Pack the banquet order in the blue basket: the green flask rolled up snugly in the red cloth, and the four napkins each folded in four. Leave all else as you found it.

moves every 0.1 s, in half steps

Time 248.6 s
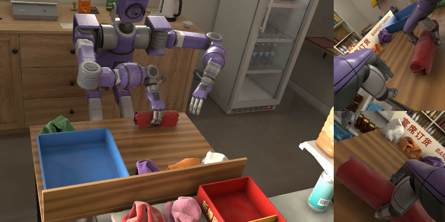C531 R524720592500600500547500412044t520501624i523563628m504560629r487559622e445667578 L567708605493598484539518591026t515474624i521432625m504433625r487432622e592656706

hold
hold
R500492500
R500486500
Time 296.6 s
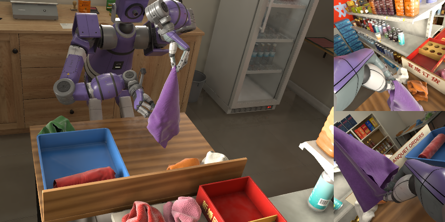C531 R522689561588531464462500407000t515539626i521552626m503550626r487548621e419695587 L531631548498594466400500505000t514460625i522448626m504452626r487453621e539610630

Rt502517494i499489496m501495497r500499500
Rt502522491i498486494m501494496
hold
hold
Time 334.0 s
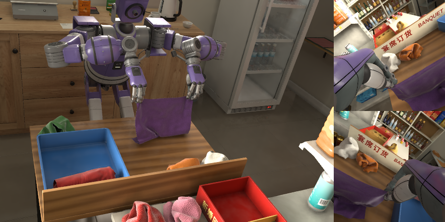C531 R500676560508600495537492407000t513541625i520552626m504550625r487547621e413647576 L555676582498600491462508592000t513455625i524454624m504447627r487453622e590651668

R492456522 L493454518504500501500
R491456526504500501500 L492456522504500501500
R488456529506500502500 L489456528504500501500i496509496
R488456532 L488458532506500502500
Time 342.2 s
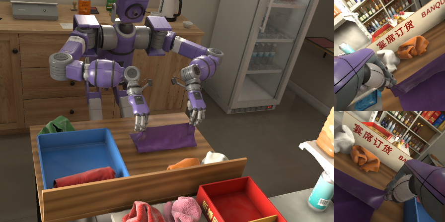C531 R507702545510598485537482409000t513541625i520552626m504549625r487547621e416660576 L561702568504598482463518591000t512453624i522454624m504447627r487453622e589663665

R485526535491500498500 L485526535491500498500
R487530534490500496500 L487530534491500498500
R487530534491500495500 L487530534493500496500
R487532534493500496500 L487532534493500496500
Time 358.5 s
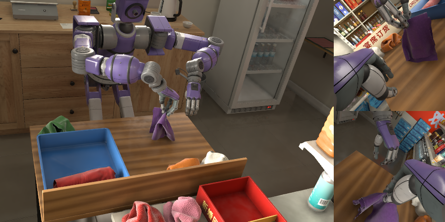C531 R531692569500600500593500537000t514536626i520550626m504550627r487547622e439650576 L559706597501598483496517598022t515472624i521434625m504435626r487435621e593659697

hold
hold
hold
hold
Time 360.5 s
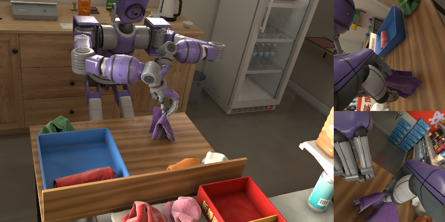C531 R531692569500600500593500537000t514536626i520550626m504550627r487547622e439650576 L523688591537585463566504575040t515481624i521425626m504426626r487426621e589653663

R500500500 L452498464494520489500
L459500465494522489500
L471502469494522489500
L483500474494520489500
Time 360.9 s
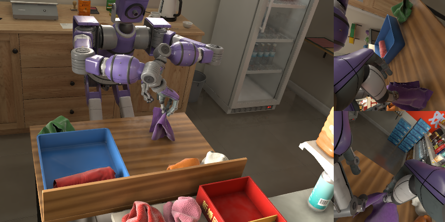C531 R531692569500600500593500537000t514536626i520550626m504550627r487547622e439650576 L516688584538580454577501564040t515481624i521425626m504426626r487426621e584653653

L494502479495512493500
L502504483497506497500
L506508487
L507512485
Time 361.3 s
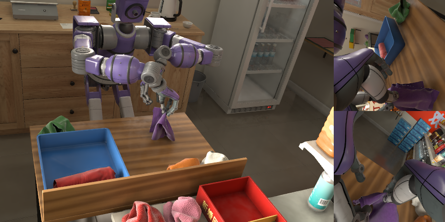C531 R531692569500600500593500537000t514536626i520550626m504550627r487547622e439650576 L516689581537579451580500560040t515481624i521425626m504426626r487426621e584654652

L509518487
L509522487
L510526488e502508504
L512528486
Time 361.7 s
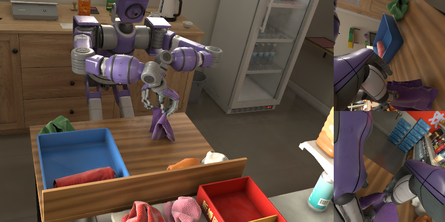C531 R531692569500600500593500537000t514536626i520550626m504550627r487547622e439650576 L518694578537579451580500560040t515481624i521425626m504426626r487426621e584656652

L513530488
L514530491
L509520492
hold
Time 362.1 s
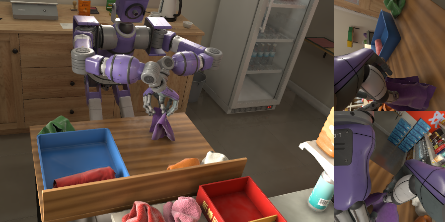C531 R531692569500600500593500537000t514536626i520550626m504550627r487547622e439650576 L520699576537579451580500561040t515481624i521425626m504426626r487426621e584659654

L500500500
hold
Lt500497500i500503500m500503500r500502500
Lt500495500i500506500m500506500r500504500
Lt500495500r500504500
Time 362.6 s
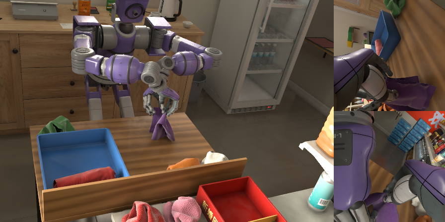C531 R531692569500600500593500537000t514536626i520550626m504550627r487547622e439650576 L520699576537579451580500560035t515478624i521428626m504429626r487428621e585659654

Lt500496500i500506500m500506500r500504500
Lt500496500i500506500m500506500r500504500
Lt500496500i500506500m500506500r500504500
Lt500496500i500506500m500506500r500504500
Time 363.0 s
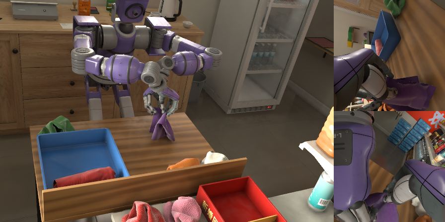C531 R531692569500600500593500537000t514536626i520550626m504550627r487547622e439650576 L520699576537579451580500560021t515473624i521437626m504437626r487433621e585659654

Lt500496500i500506500m500506500r500504500
Lt500496500i500506500m500506500r500504500
Lt500496500i500506500m500506500r500504500
Lt500496500i500506500m500506500r500504500
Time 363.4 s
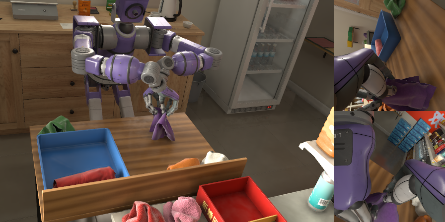C531 R531692569500600500593500537000t514536626i520550626m504550627r487547622e439650576 L520699576537579451580500560009t515468624i521444626m504445626r487438621e585659654

Lt500496500i500506499m500506499r500504500
Lt500495500i500507499m500506499r500504500
Lt499495500i500506499m500506500r500504500
Lt499495500r500504500
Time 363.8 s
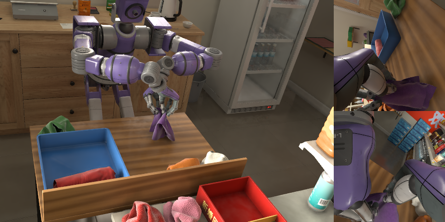C531 R531692569500600500593500537000t514536626i520550626m504550627r487547622e439650576 L520699576537579451580500560001t515466625i521449626m504451626r487443621e585659654

Lt500493499r500504500
Lt500491498i500505498m500504498r500507500
Lt501484495i499509497m501506497r500508500
Lt502477491i499514494m501508495
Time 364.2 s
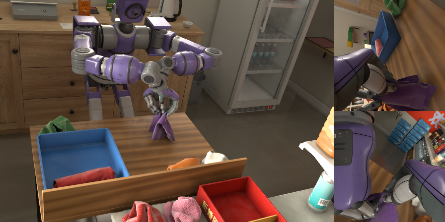C531 R531692569500600500593500537000t514536626i520550626m504550627r487547622e439650576 L520699576537579451580500560000t515465626i521450626m503451627r487450622e585659654

Lt502475490m501509495
hold
hold
Lm502507496
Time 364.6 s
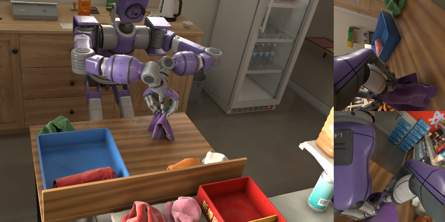C531 R531693569500600500593500537000t514536626i520551626m504550627r487547622e439650576 L520699576537579451580500560000t515462625i526453625m502452626r487453621e585659654

L502500501500502500500
L506496505502508501500
L509492511502512501500
L512488513502514501500
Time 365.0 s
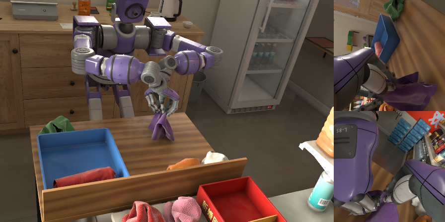C531 R531693569500600500593500537000t514536626i520551626m504550627r487547622e439650576 L521698577534579449583500556000t515462625i526453625m503452626r487453621e586658656

L515488513502516501500
L515488513504516501500
L514488512504516501500
L514486512502516501500
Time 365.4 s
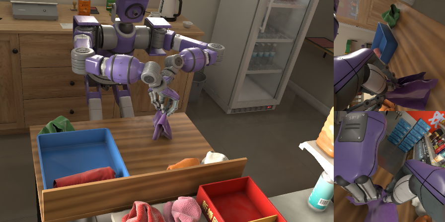C531 R531692570500600500593500537000t514536626i520551626m504550627r487547622e439650576 L524695579527581447589500546000t515462624i526453625m503451626r487453621e588655662

L514488512502514501500
L509492508502508501500
hold
hold
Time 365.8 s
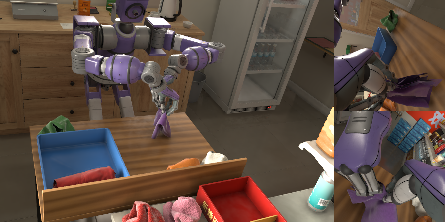C531 R531692570500600500593500537000t514536626i520550626m504550627r487547622e439650576 L525694581524581446591500541000t515461624i526453625m503450627r487453621e590654666

L499498502500500500500
hold
hold
hold
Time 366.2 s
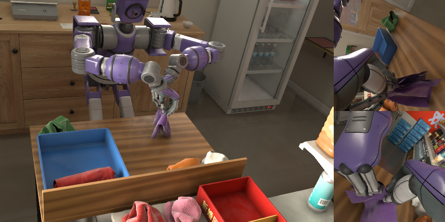C531 R531692570500600500593500537000t514536626i520550626m504550627r487547622e439650576 L525694581524581446591500540000t515461624i526453625m503450627r487453621e590654666

hold
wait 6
Rt502520493i500491496m500493496
Rt502517495i500492497m500494497
Rt502515496i500494498
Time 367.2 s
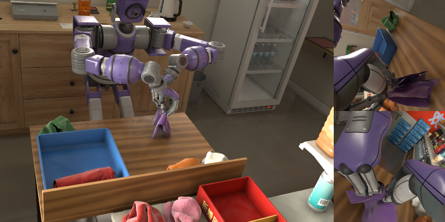C531 R531692570500600500593500537000t514536626i521550625m504550627r487547622e439650576 L525694581524581446591500540000t515461624i526453625m503450627r487453621e590654666

R501502493t501514496i499495498
R504502490t501513497i499496499m500495498
R503502487t501512497 Lt503479492
R503502487t501511497m500496498
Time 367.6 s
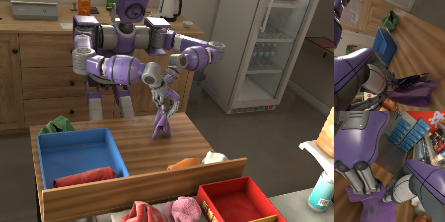C531 R532693568500600500593500537000t515536626i521551626m503549627r487547622e440650576 L525694581524581446591500541000t514461624i526453625m503450627r487453621e590654666

R505502485
R505502488t500510497i500496499
R506500487
R503500487
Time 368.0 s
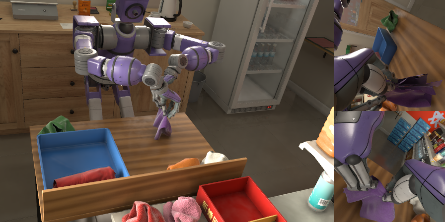C531 R533693566500600500593500537000t517537626i521552626m503549626r487547622e442651577 L525694581524581446591500541000t514461624i526453625m503450627r487453621e590654666

R505502485t499509497
R503502487t498508498
hold
R501500496
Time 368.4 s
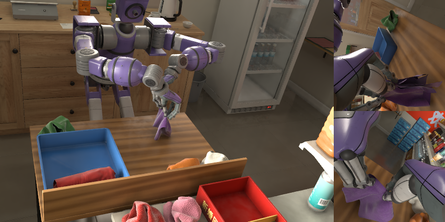C531 R533693564500600500593500537000t517539626i522553626m503547626r487547622e443651577 L525694580524581446591500541000t514461624i526453625m503450627r487453621e590654666

hold
hold
hold
hold
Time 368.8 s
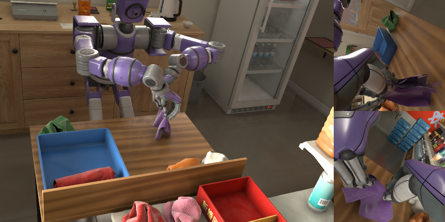C531 R533693564500600500593500537000t517539626i522553627m503547626r487547622e443651577 L525694580524581446591500541000t514461624i526453625m503450627r487453621e590654666

hold
hold
hold
R504502493
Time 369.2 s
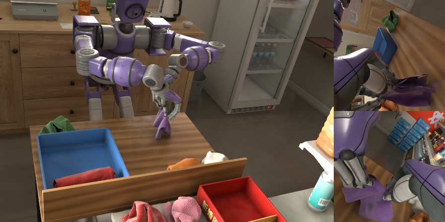C531 R533693564500600500593500537000t517539626i522553627m503547626r487547622e443651577 L525694580524581446591500541000t514461624i526453625m503449627r487453621e590654666

R505502488i499494498
R506502487
R505500485
R505500485t497505498
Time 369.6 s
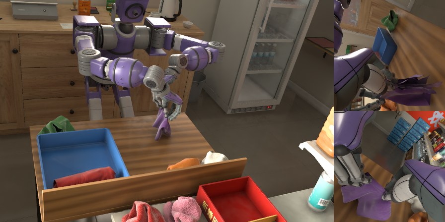C531 R534693562500600500593500538000t519539626i522554627m503547626r487547622e445651577 L525694580524581446591500541000t514461624i526453625m503449627r487453621e590654666

R503502487
R505502485t496506498
R505502488
R505500488
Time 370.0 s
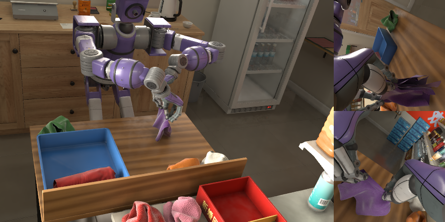C531 R535693560500600500593500538000t518539625i521553626m503547625r487547622e447652578 L525694580524581446591500541000t514461624i526453625m503449627r487453621e590654666

R503500487
R505500485
R505502485
hold
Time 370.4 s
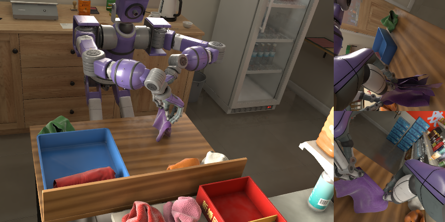C531 R536694557500600500593500537000t516540625i521553626m504546625r487547622e450652579 L525694581524581446591500541000t514461624i526453625m503450627r487453621e590654666

R501500496
hold
hold
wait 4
R500500500t499506498
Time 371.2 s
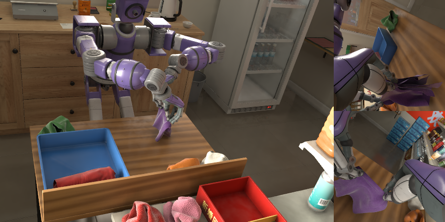C531 R536693557500600500593500537000t516540625i521553626m504546625r487547622e450652579 L525694581524581446591500541000t514461624i526453625m503450627r487453621e590654666

Rt500512496i499491497m501498499e497492500
R499500502t500518493i499487495m501496498
R499498502t501520492i498486494
Rm500496498
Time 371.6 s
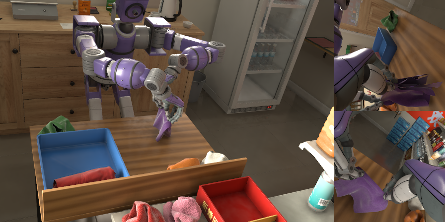C531 R536693558500600500593500537000t515542624i521553626m504545625r487547622e449651579 L525694581524581446591500541000t514461624i526453625m503450627r487453621e590654666

hold
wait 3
R498500499 L497500500502500501500
R488502495 L488502495512500505500
R477506490 L478504489523500510500
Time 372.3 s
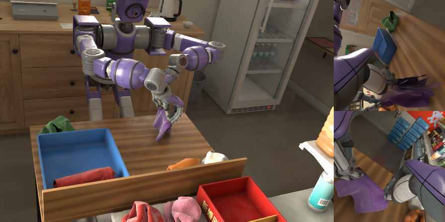C531 R535693558500600500593500537000t515542624i520554626m504545625r487547622e448651578 L524694580523583449591500541000t514461624i526453625m503450627r487453621e589654664

R468510488 L472504484529500512500
R466512487 L470508482529500512500
R466514487501500498500 L469510484523500510500e480488456
R466516487503500497500 L469514487517500504500e479492458
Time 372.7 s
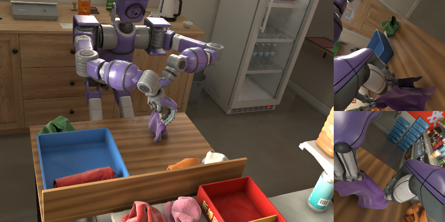C531 R528696555500600500593500537000t515542624i520554626m504545625r487547622e442653577 L518696578516593466592499540000t514461624i526453625m503450627r487453621e585652655

R465520485501500496500 L466518487
R465526485502500494500 L464526487505498497500
R463528484502500494500 L462528486502498494500
R463532484502500494500 L462532486502500494500
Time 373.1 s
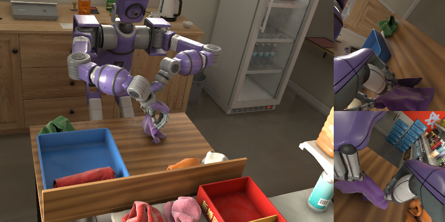C531 R522700553503600501593496537000t515542624i520554626m504545625r487547622e434657575 L512700575517594470591497541000t514461624i526453625m503450627r487453621e580653646

R463532484502500494500e464518498 L464534487502500494500
R463534484502500494500 L464536487502500494500
R463534484502500494500 L465534485501500493500
R465534485504500493500 L466534487502500491500
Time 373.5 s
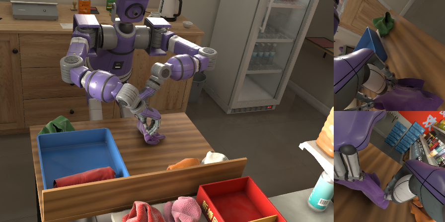C531 R514708549508600503593492537000t515542624i520554626m504545625r487547622e428662575 L504708572521594472591491540000t514461624i526453625m503450627r487453621e575655639

R466532487504500490500 L468532488502500491500
R466534487504500490500 L465534488504500493500
R469534487502500491500 L468534488504500493500
R469536487504500493500 L468536488502500491500e459508465
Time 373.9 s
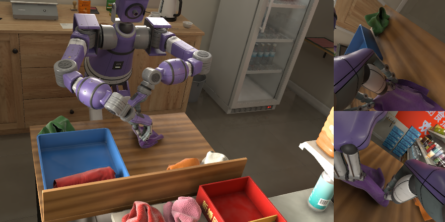C531 R508714547514599506592485537000t515542624i520554626m504545625r487547622e421668576 L497714569527593475590485540000t514461624i526453625m503450627r487453621e568657631

R469534487504500493500 L468536488502500491500e464504469
R471534488504500493500 L469534489502500491500
R481522491502500494500 L480524493
hold
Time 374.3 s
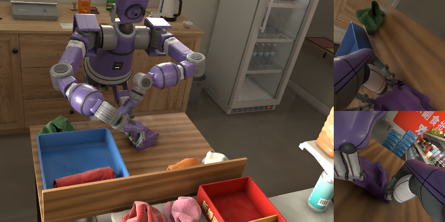C531 R502721545519598508591479536000t515542624i520553626m504545625r487547622e418673577 L492721567532592477589479540000t514461624i526453625m503450627r487453621e561658626

L502502501500500500500
hold
hold
Ri500485495
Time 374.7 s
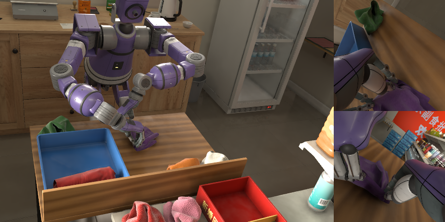C531 R502721545519598508591479536000t515542624i520554626m504545625r487547622e418673577 L492721567532592477589479540000t514461624i526453625m503450627r487453621e561658626

Rt502510496i501492497m500503500r500505501
Rt501494499i501506499m499515502r499514501
Rt500483500i499514500m500521501r500517500
Rt500481501i499516499m500518501r501512499
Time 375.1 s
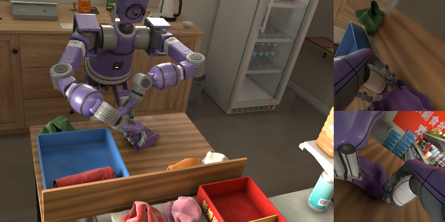C531 R502721545519598508591479536014t516532624i521562626m503562626r487562622e418673577 L492721567532592477590479539000t514461624i526453625m503450627r487453621e561659626

Rm501511500r501509499
Rt500495500i500504500r500506500
hold
Rr500502500
hold
